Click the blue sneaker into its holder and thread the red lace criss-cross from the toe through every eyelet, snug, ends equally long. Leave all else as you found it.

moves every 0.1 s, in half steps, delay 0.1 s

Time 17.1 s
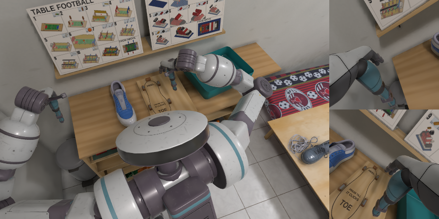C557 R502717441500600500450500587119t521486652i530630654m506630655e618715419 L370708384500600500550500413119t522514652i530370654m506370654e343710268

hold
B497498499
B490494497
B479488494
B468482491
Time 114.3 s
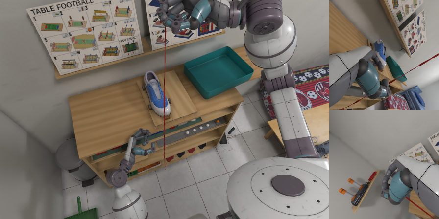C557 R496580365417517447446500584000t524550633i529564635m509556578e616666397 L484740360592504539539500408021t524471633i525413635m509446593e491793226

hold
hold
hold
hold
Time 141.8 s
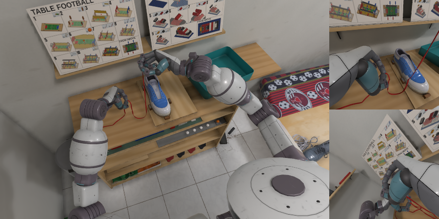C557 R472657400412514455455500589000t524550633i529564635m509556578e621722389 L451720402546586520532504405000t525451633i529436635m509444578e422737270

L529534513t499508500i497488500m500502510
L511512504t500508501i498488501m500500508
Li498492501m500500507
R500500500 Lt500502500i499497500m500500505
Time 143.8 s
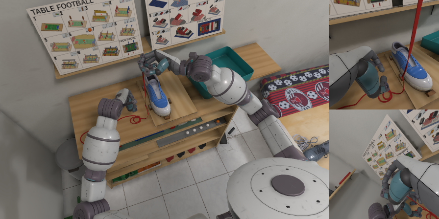C557 R472657400412514455455500589000t524550633i529564635m509556578e621722389 L458729405537591517531505405005t524460633i526424636m509446593e425739273

hold
hold
hold
hold
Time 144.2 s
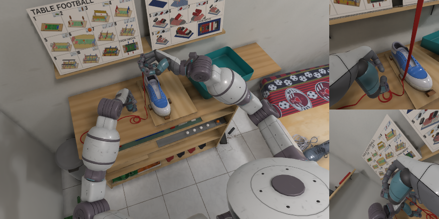C557 R472657400412514455455500589000t524550633i529564635m509556578e621722389 L458729405537591517531505405005t524460633i526424636m509446593e425739273

hold
hold
R531504539498506506500
R557510572495510509500 L497496497
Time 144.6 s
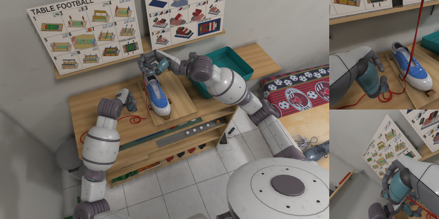C557 R472657400412514455455500589000t524550633i529564635m509556578e621722389 L458729405537591517531505405005t524460633i526424636m509446593e425739273

R550510561495508509500 L480474491
L461452484501500498500t500501500i500499499
R498498499 L455440482504500489500
L466442483507502475500i500499500
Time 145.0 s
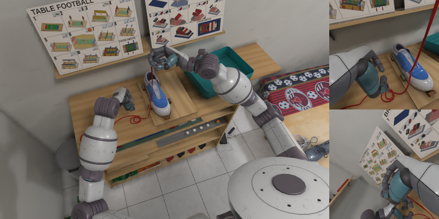C557 R481659411409508459459500591000t524550633i529564635m509556578e628726387 L454724404538591517531505405005t524460633i526424635m509446593e423736272

L486446491511502457500
L503450499516502444500
L512452502518502438500
L514452503519502437500
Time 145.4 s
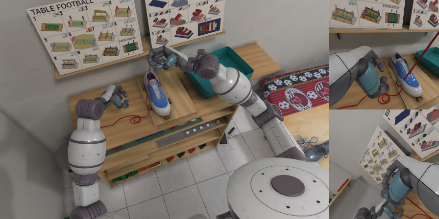C557 R480658410409508459459500591000t524550633i529564635m509556578e628726387 L451711402561576523531504405006t524461633i526423635m509446593e423738270

L516452502519504435500
L518454502519504435500
L520454503519502435500
L522456504517502434500
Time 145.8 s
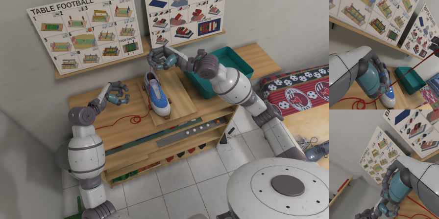C557 R480658410409508459459500591000t524550633i529564635m509556578e628726387 L455699402588538529531503405006t524461633i526423635m509446593e432750271

L524456504517504434500
L525454507519504435500
L527454508519502435500
L530456506519502435500
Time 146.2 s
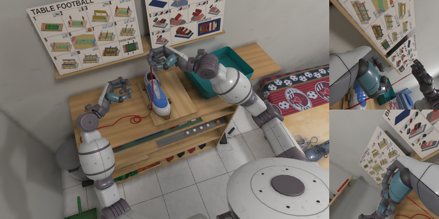C557 R480658410409508459459500591000t524550633i529564635m509556578e628726387 L459687402595491529529501404006t524461633i526423635m509446593e447764276

L533460508519502435500
L537464509519502435500e613552530
L542474513516502444500e588538517
L545486516512502455500e568528507
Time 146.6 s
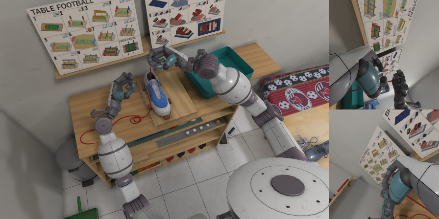C557 R480658410409508459459500591000t524550633i529564635m509556578e628726387 L464677404581447524528501404006t524461633i526423635m509446593e469776283

L548496519511502464500e563524508
L551504523510500465500e569524510
L555506524508500467500e576522514
L551506523507500469500e577518515
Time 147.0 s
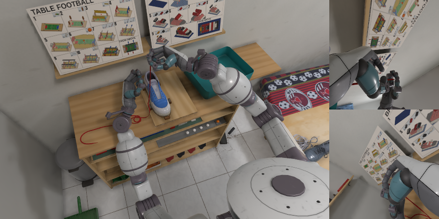C557 R480658410409508459459500591000t524550633i529564635m509556578e628726387 L473674407563424518528501404006t524461633i526423635m509446593e482781285

L533502514505500480500e553510513
L513500505503500492500e521504506
hold
hold
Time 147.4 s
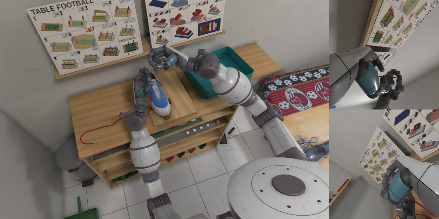C557 R480658410409508459459500591000t524550633i529564635m509556578e628726387 L480675410551415515528500404006t524461633i526423635m509446593e494783287

hold
hold
L500500500
hold
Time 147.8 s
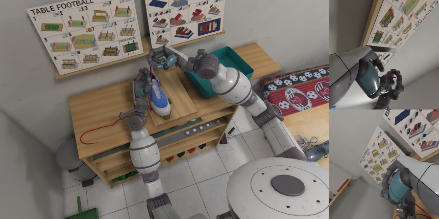C557 R480658410409508459459500591000t524550633i529564635m509556578e628726387 L479675410551415515528500404006t524461633i526423635m509446593e493783287

hold
hold
hold
hold
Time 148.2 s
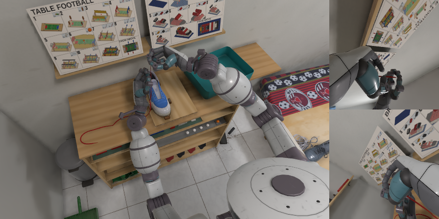C557 R480658410409508459459500591000t524550633i529564635m509556578e628726387 L479675410551415515528500404006t524461633i526423635m509446593e493783287

hold
hold
hold
hold
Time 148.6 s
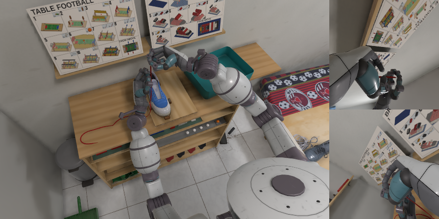C557 R480658410409508459459500591000t524550633i529564635m509556578e628726387 L479675410551415515528500404006t524461633i526423635m509446593e493783287

hold
hold
hold
hold
